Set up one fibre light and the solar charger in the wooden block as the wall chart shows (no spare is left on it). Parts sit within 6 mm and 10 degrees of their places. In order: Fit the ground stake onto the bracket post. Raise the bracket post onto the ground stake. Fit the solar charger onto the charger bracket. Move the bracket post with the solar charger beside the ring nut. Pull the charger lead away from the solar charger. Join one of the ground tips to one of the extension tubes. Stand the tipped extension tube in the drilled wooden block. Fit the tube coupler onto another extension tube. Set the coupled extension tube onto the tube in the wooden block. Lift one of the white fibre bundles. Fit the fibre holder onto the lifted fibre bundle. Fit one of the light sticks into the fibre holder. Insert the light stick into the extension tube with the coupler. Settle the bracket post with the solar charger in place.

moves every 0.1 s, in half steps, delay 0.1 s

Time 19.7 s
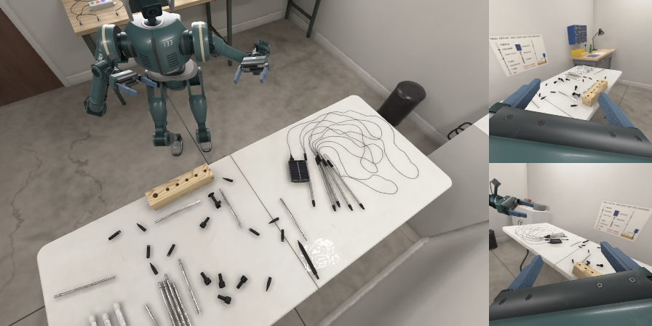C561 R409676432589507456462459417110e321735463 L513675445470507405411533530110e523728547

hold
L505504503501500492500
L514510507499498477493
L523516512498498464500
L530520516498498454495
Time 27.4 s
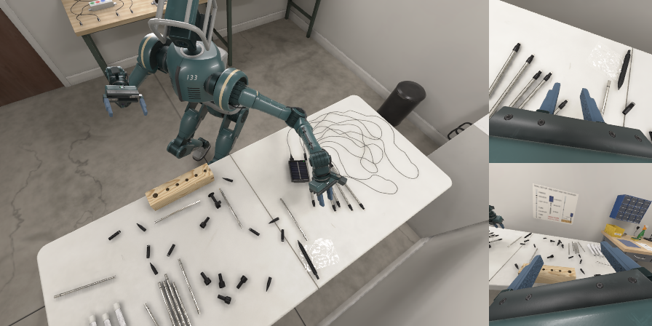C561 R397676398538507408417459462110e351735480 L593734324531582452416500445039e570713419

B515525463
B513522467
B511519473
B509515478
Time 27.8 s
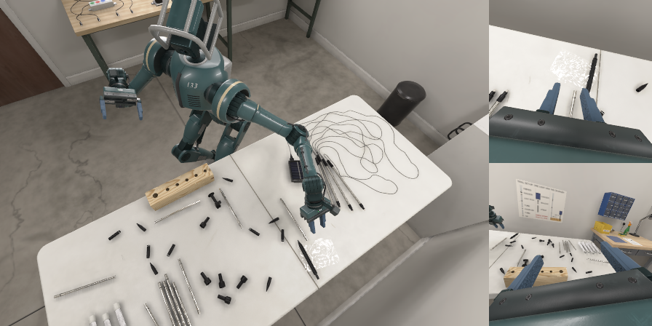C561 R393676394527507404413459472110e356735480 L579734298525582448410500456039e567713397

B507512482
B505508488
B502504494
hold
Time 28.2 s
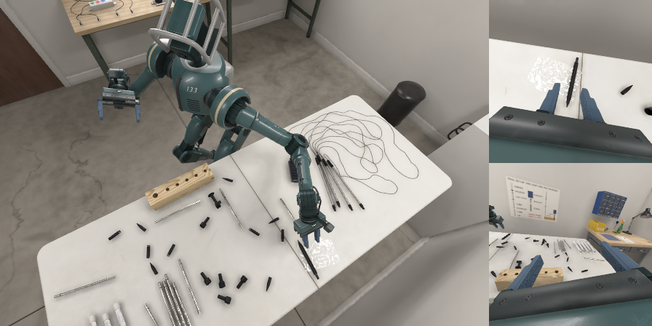C561 R391676393524507403412459475110e358735480 L573734289523582447409500459039e566713389

hold
hold
hold
L507504481
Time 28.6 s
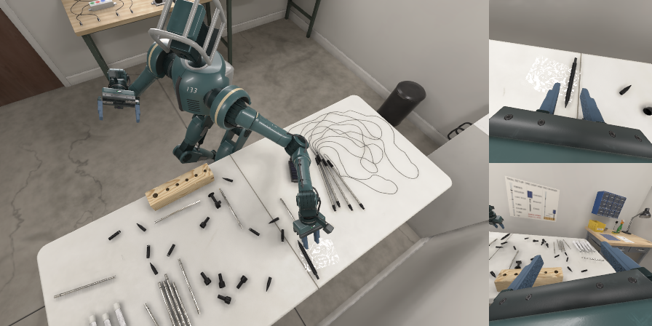C561 R391676393524507403412459475110e358735480 L573734289523582447409500459039e566713390

L516508457
L520514435500502500500
L522518428
L520534438500502500500
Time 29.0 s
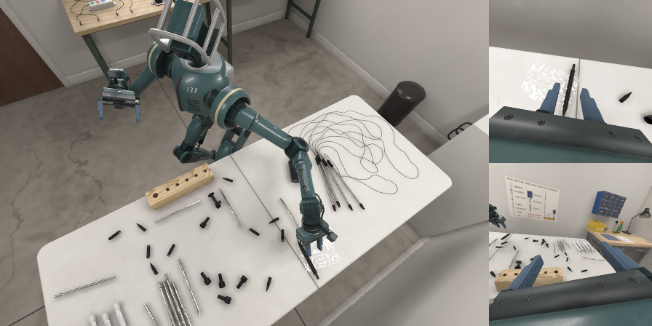C561 R391676393524507403412459475110e358735480 L577736279523582447408500460039e563708380

L516550452
L511556472
L503550492
L500532500
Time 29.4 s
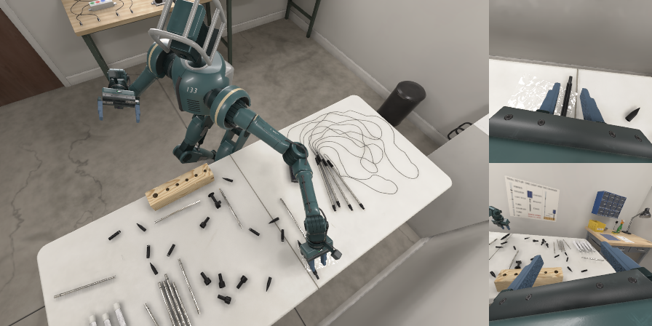C561 R391676393524507403412459475110e358735480 L580746271522582447408500461039e561706375

hold
hold
hold
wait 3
L500514500
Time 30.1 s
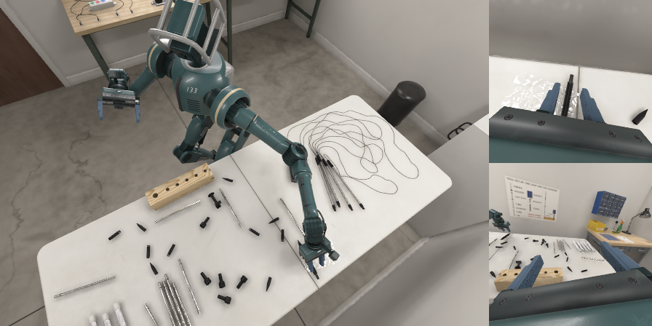C561 R391676393524507403412459475110e358735480 L580748271522582447408500461039e561707375

L499530498
L499542498
L499546498
L499542498
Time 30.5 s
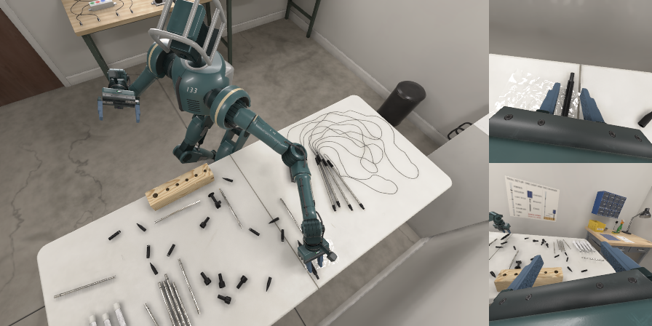C561 R391676393524507403412459475110e358735480 L579755271523582447408500461039e560708374

L500534500
L500520500
hold
hold
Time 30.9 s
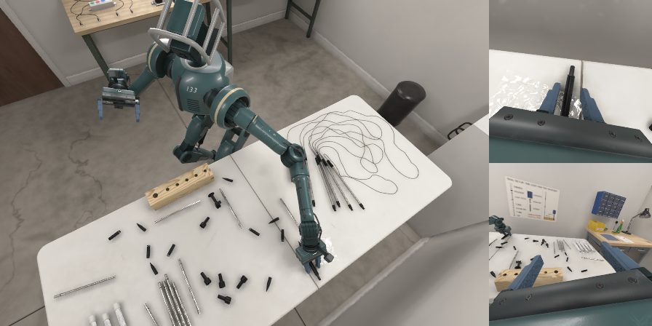C561 R391676393524507403412459475110e358735480 L579759270523581446408500461039e560709374

hold
hold
hold
hold
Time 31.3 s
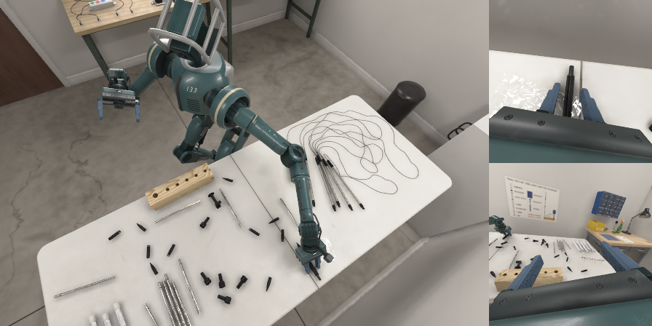C561 R391676393524507403412459475110e358735480 L579759270523581446408500461039e560709374

hold
hold
hold
hold
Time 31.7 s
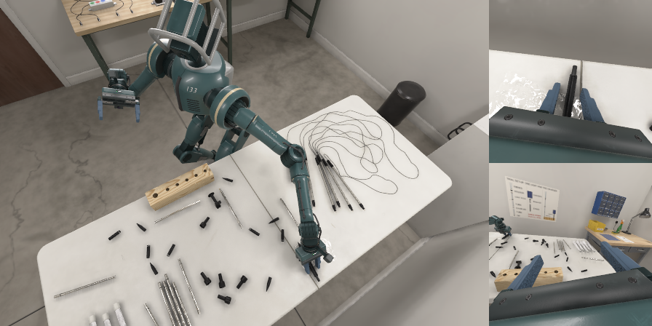C561 R391676393524507403412459475110e358735480 L579759270523581446408500461039e560709374

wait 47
L503508497
L502502490503496503461
L502500487501496502500
hold
hold
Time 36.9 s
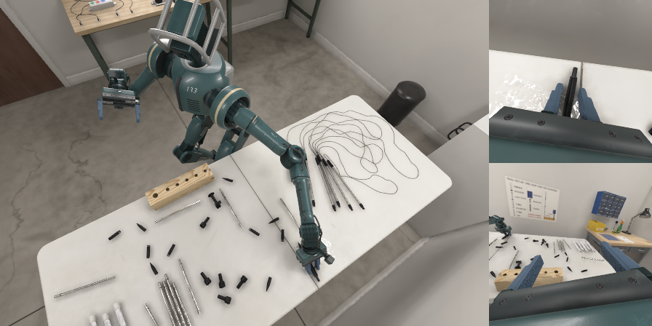C561 R391676393524507403412459475110e358735480 L579759268524582448409500459021e559707371

hold
L500500500
L500494500
L500468500
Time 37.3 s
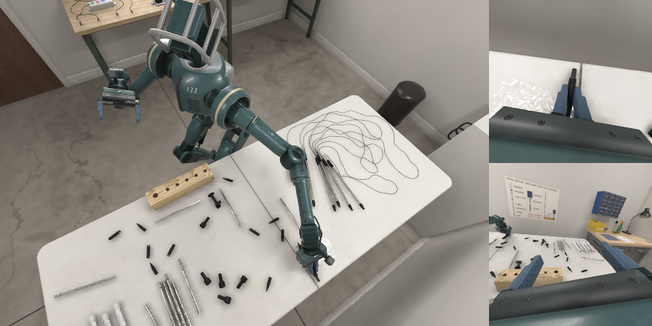C561 R391676393524507403412459475110e358735480 L579759268523582447409500459012e559707372

L500438500499500498500
L503428500491496489500
L506436498484492482500
L506462498487494485500
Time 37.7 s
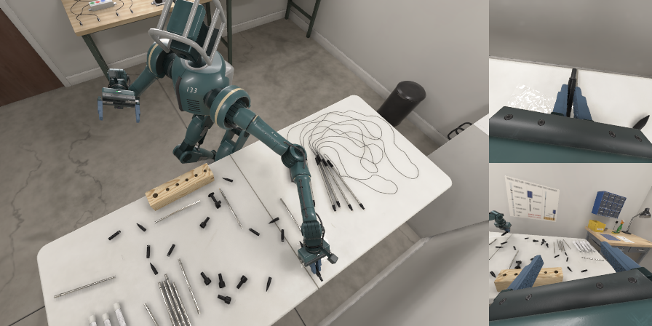C561 R391676393524507403412459475110e358735480 L580747268528578444410503458012e561707374

hold
hold
hold
hold
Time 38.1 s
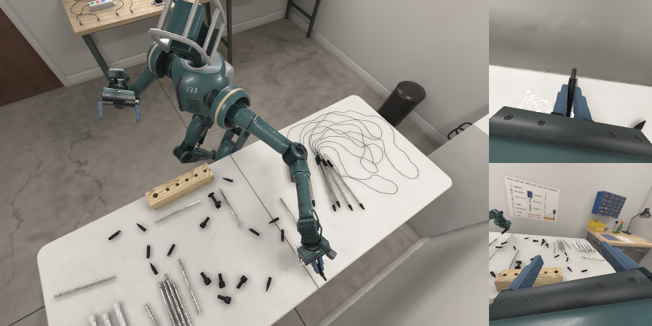C561 R391676393524507403412459475110e358735480 L580743268533574442410505456012e561707375

hold
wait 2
B500498505
B499495513
B499491523
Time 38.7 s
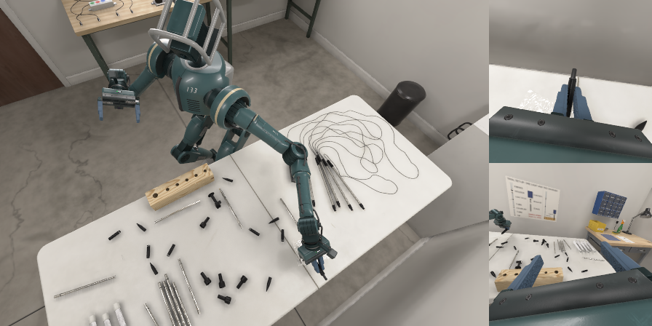C561 R392676392526507404413459473110e357735479 L584743272534574443412505454012e562707377

L500498500498500501500 B499488533
B499485542
B499482550
B498479557
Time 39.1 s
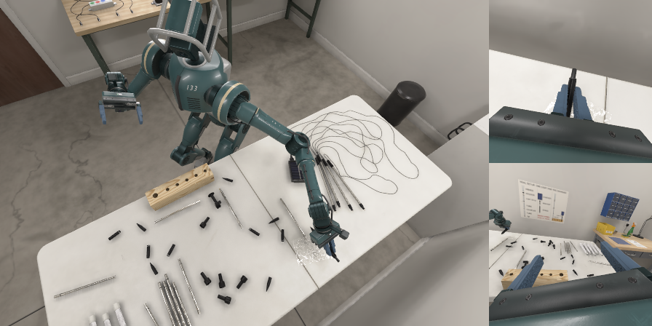C561 R397676389537507407416459464110e352735471 L601743290540574446417504444012e567707394

B498477564
B499475569
B499473573
B499472578
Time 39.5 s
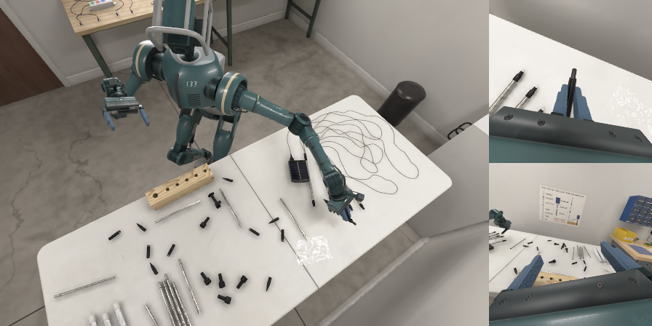C561 R407676383557507418427459445110e345735455 L628743335551574457432504426012e572707423

B498471582
B498471581
B499470581
B499470582
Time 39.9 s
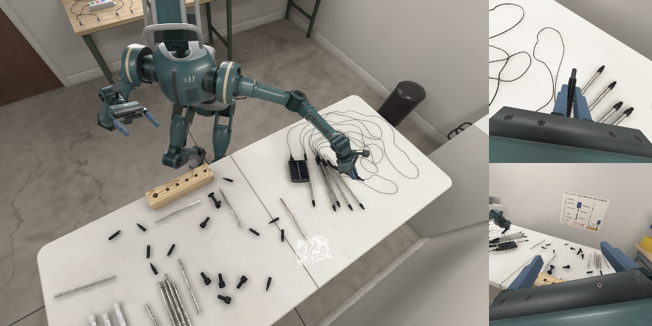C561 R419676380575507435442459429110e342735435 L646743387560574471452504412012e569707459

B499471579
B499472576
B499474571
B498477566
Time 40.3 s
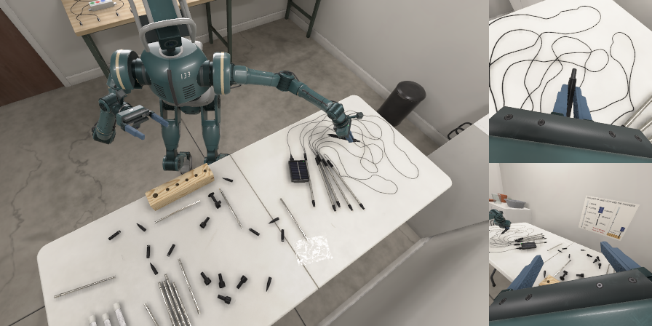C561 R429676380587507451457459419110e343735416 L650743431565574483470504405012e559707491

L500502500 B498479561
B499481552
B499484544
B499487536
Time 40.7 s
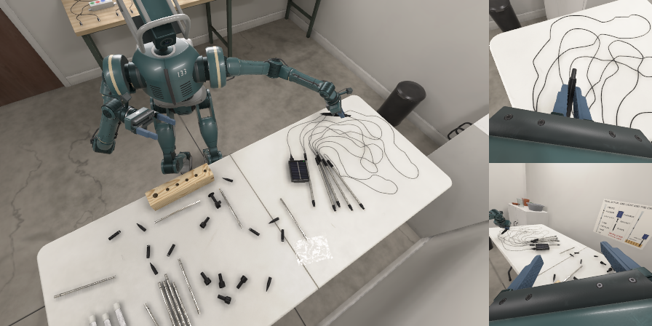C561 R437676381593507465471459413110e346735403 L647743467567574494486504401012e547707512

B499491526
B499494517
hold
hold
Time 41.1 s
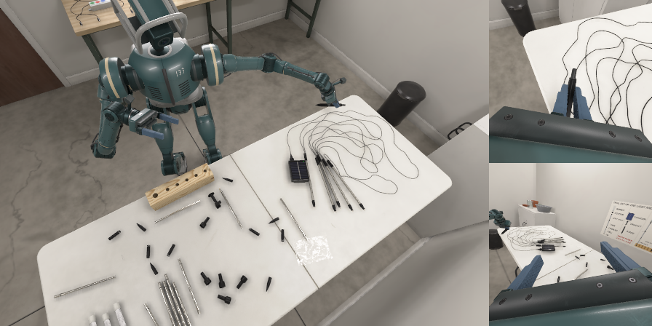C561 R440676382595507471476459412110e348735399 L644743480567574498492504400012e543707519

hold
hold
hold
R522490486514500504492
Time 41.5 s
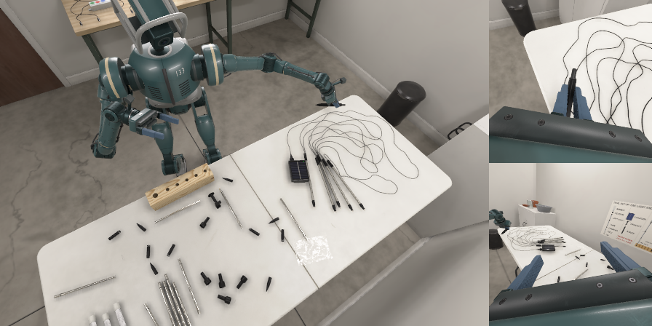C561 R440676382595507470476459412110e348735399 L645743480567574498492504400012e543707519

R546480471528498508479
R571476460541498514500
R586482455551500519472
R597496456555506527500
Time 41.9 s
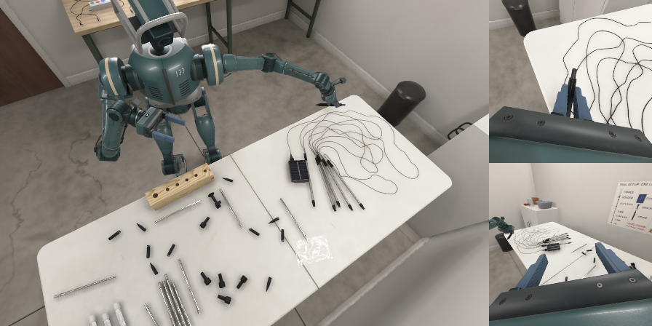C561 R453671374594524475479484404082e363723388 L644743480567574498492504400012e543707519

R602518459556510534473
R596548465552516539500
R585576467548520543476
R568604465541526544500e569470507
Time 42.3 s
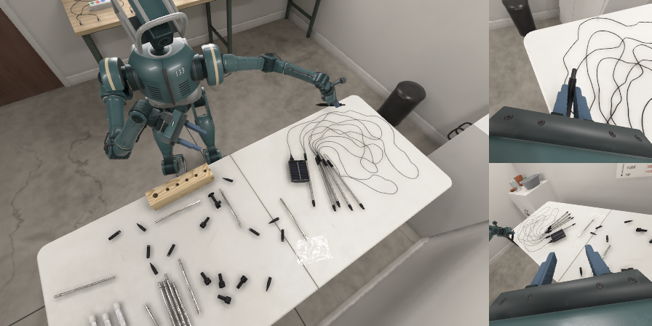C561 R475683365578560483466517407042e382707383 L644743480567574498492504400012e543707519

R550624463532532544500e559490513
R529638460521536543500e541504514
R511642454514538541500e530510514
R495638449509540538500e522514513
